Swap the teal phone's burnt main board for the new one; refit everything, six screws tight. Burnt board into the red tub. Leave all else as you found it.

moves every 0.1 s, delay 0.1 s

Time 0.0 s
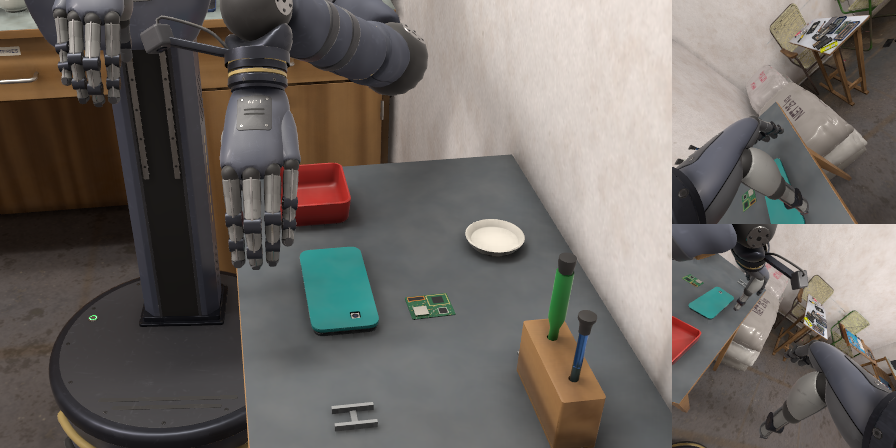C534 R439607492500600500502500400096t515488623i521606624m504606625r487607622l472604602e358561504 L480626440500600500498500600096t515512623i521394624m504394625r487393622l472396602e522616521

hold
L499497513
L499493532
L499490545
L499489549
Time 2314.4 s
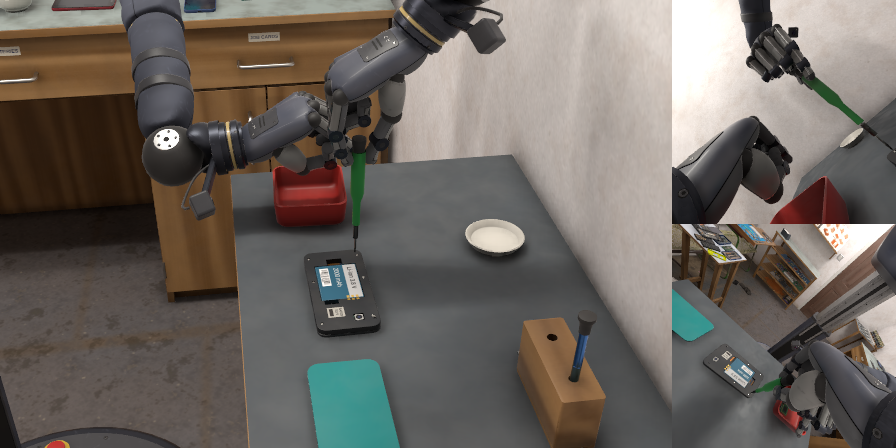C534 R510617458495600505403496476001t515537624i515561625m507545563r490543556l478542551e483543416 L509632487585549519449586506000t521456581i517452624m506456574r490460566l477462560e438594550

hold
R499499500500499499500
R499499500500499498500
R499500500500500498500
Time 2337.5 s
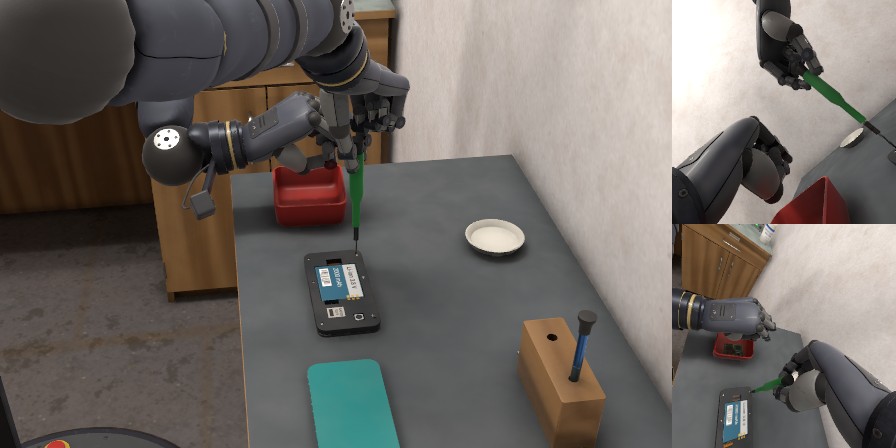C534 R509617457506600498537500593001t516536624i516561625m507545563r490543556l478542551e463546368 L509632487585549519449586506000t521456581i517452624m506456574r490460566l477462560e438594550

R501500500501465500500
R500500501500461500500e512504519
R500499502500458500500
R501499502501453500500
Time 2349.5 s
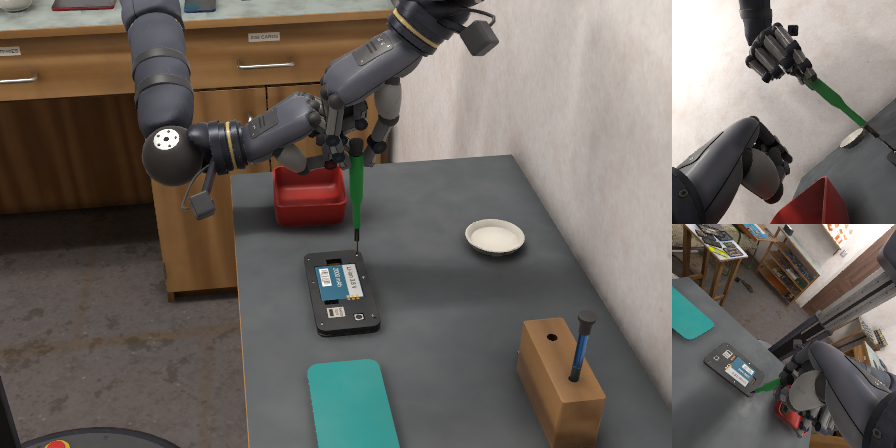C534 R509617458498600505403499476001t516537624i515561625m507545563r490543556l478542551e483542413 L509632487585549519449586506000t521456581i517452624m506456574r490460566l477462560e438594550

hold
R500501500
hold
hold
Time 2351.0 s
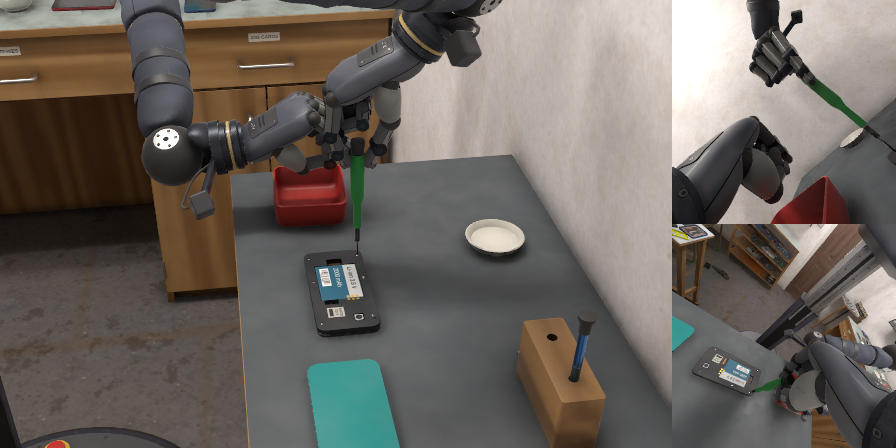C534 R509618459499600506400499505001t515537624i516561625m507545563r490543556l478542551e482545408 L509632487585549519449586506000t521456581i517452624m506456574r490460566l477462560e438594550

R500503499501526500500
R500503500501519500500
R500503500500510500500
hold
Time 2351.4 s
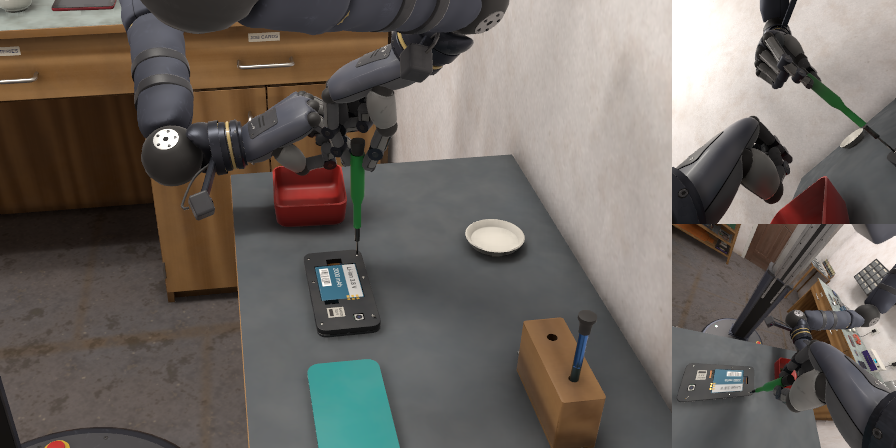C534 R509618458502600506410499543001t515537624i516561625m507545563r490543556l478542551e479546397 L509632487585549519449586506000t521456581i517452624m506456574r490460566l477462560e438595550

hold
hold
R500503499500507500500
R500503498500514500500e496500487
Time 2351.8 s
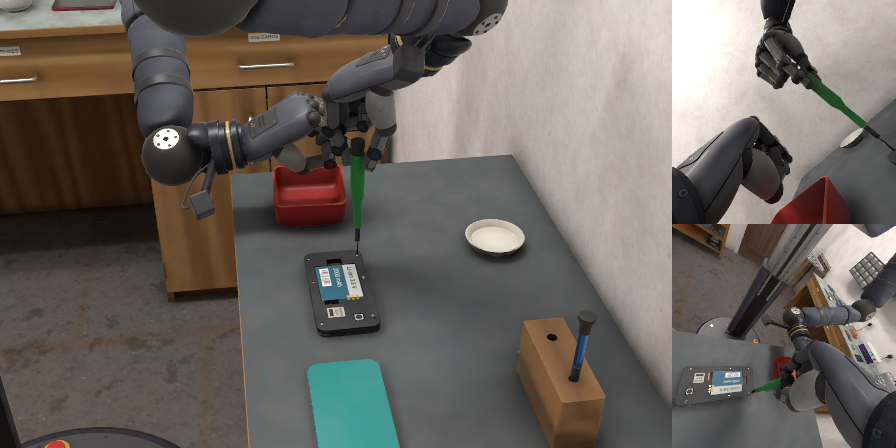C534 R509618458502600506410499544001t515537624i516561625m507545563r490543556l478542551e479546397 L509632487585549519449586506000t521456581i517452624m506456574r490460566l477462560e438595550

R500503498500522500500
R500503499500528500500
R500503498500531500500
R499503499500531500500e487500472
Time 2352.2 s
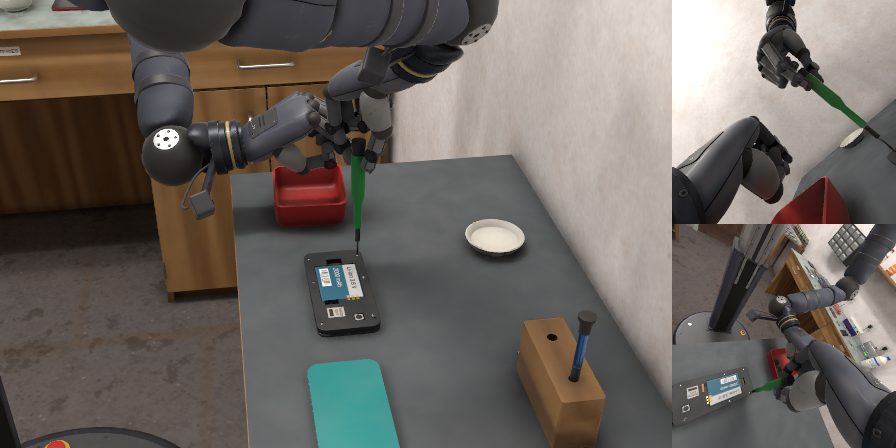C534 R510618458503600505427499568001t515537624i516561625m507545563r490543556l478542551e476546389 L509632487585549519449586506000t521456581i517452624m506456574r490460566l477462560e438594550

R499503499500526500500
R500503499501518500500
R500503500501510500500
hold
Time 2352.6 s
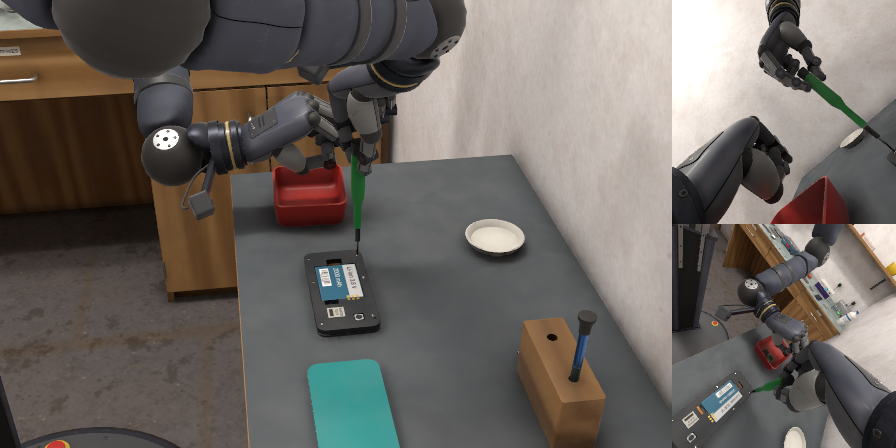C534 R509618458505600504456499590001t515537624i516561625m507545563r490543556l478542551e472546380 L509632487585549519449586506000t521456581i517452624m506456574r490460566l477462560e438594550

hold
R500503499500507500500
R499503499500514500500
R498503499499522500500
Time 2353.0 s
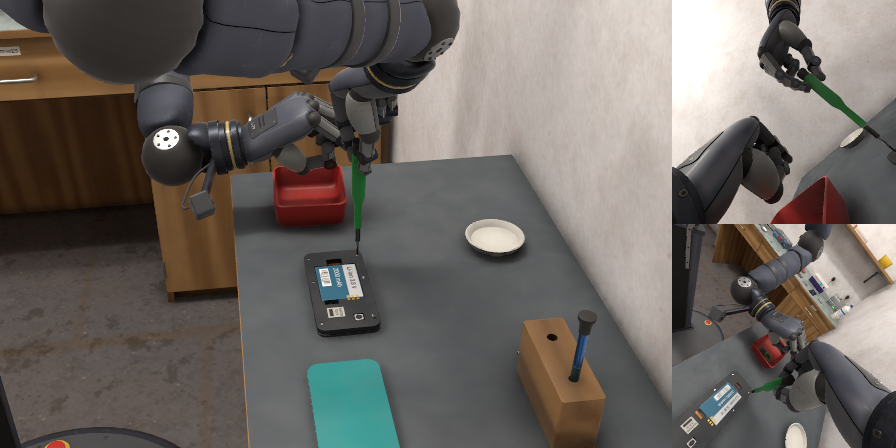C534 R510618458505600504466498594001t515537624i516561625m507545563r490543556l478542551e470546377 L509632487585549519449586506000t521456581i517452624m506456574r490460566l477462560e438594550

R499503499499528500500e493492484
R499503499500531500500
R499503499500531500500
R499503500500525500500
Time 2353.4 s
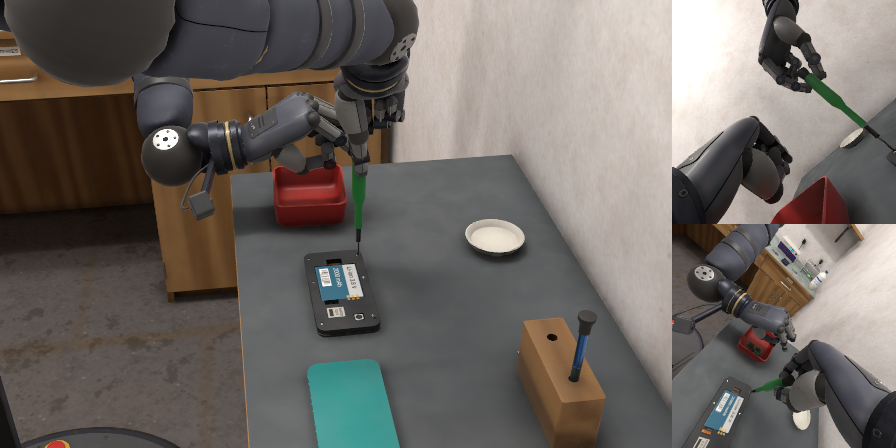C534 R509618457506600501499499600001t514537624i516561625m507545563r490543556l478542551e468543372 L509632487585549519449586506000t521456581i517452624m506456574r490460566l477462560e438594550

R499503500501518500500e499495496
R499503500500510500500
R500503500500504500500
R500503500
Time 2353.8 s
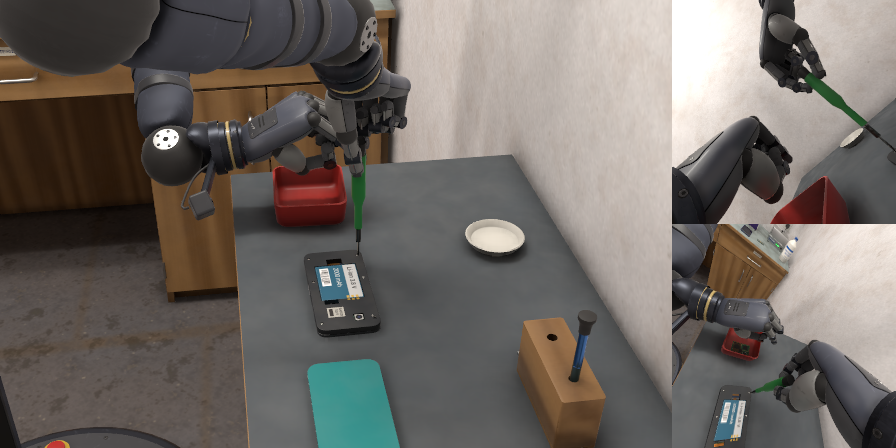C534 R509618457507600500527499596001t514537624i516561625m507545563r490543556l478542551e467540369 L509632487585549519449586506000t521456581i517452624m506456574r490460566l477462560e438594550

hold
hold
R499501499t504519494i503483494
R499499499
R500498500
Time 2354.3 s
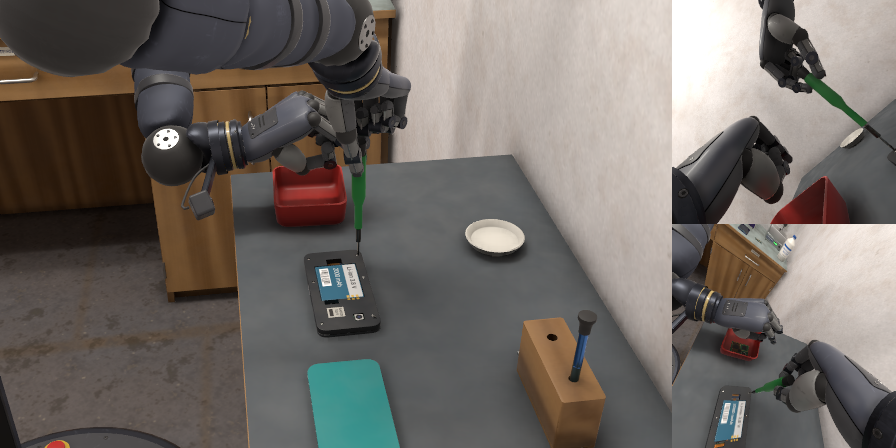C534 R509618458507600500528498596001t514536624i516561625m507545563r490543556l478542551e467540369 L509632487585549519449586506000t521456581i517452624m506456574r490460566l477462560e438594550

R501496500500498500500
R500497500500488500500
R500499499500477500500
R501500500500469500500e501518511
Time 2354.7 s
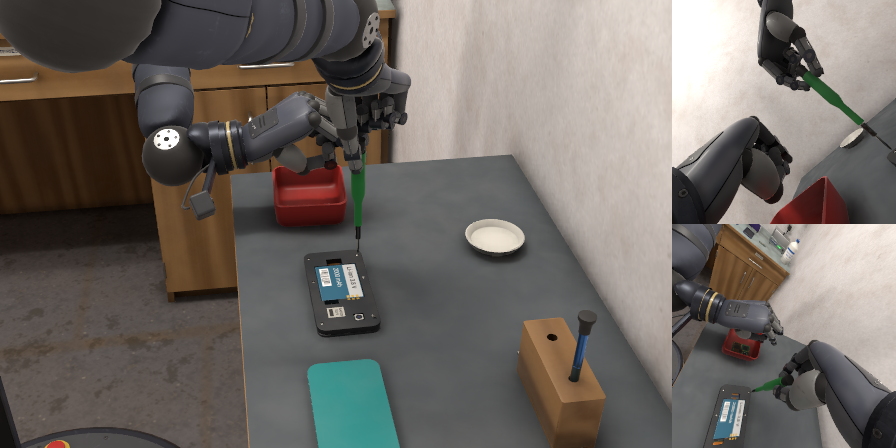C534 R509617457506600500521499598001t516537625i516561625m507545563r490543556l478542551e467539369 L509632487585549519449586506000t521456581i517452624m506456574r490460566l477462560e438594550

R502500501501464500500e500530517
R501500501501459501500
R501500501500452500500
R501499501500446499500
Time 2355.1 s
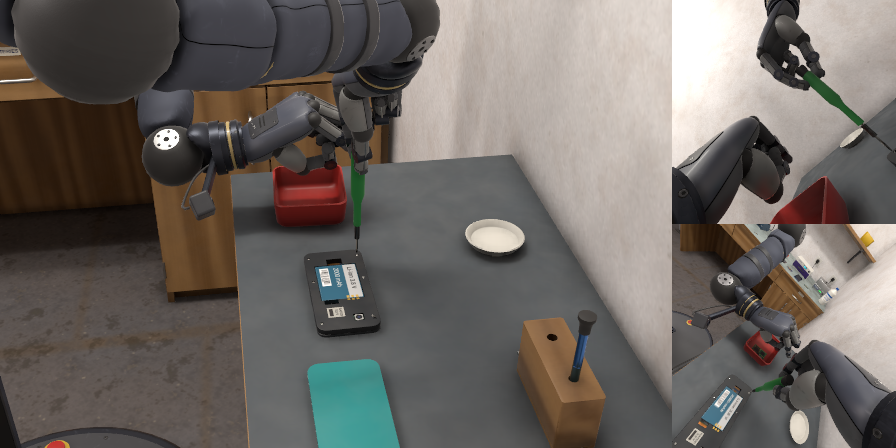C534 R509617457505600504470498595001t516537625i516561625m507545563r490543556l478542551e469548376 L509632487585549519449586506000t521456581i517452624m506456574r490460566l477462560e438594550

R501499502500444500500e525496552
R501500502499443500500
R501500501499443500500e521488558
R501500500499446499500
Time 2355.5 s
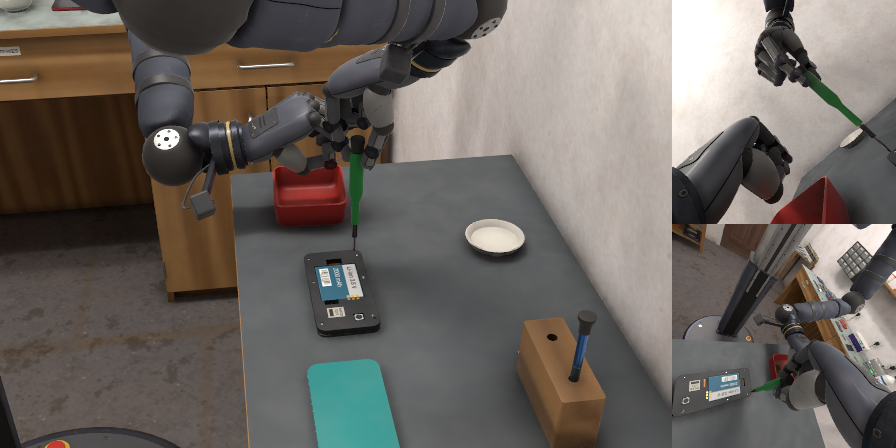C534 R509617458500600507410497544001t516537625i516561625m507545563r490543556l478542551e479547397 L509632487585549519449586506000t521456581i517452624m506456574r490460566l477462560e438594550

R502499500499456499500e509488539
R501500500499468499500
R501500499499483499500
R500502499
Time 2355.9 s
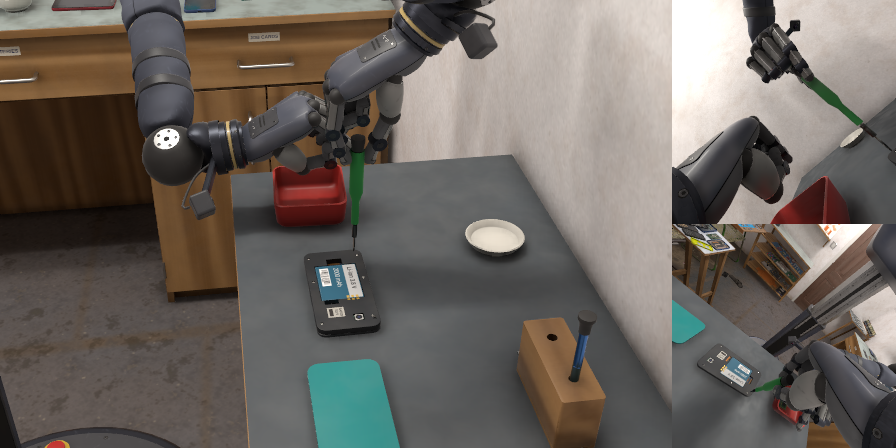C534 R509616459496600506403498477001t516537625i516561625m507545563r490543556l478542551e483543414 L509632487585549519449586506000t521456581i517452624m506456574r490460566l477462560e438594550

hold
R500501499
hold
hold
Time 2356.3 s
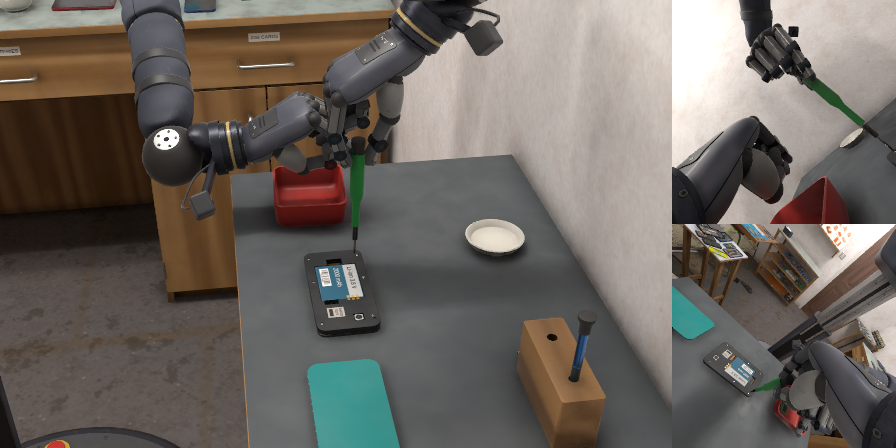C534 R510617458496600506403498476001t516537625i516561625m507545563r490543556l478542551e483543414 L509632487585549519449586506000t521456581i517452624m506456574r490460566l477462560e438594550

L500500498
R500495497 L501500489
R501490492 L503500480
R503491481 L504499475
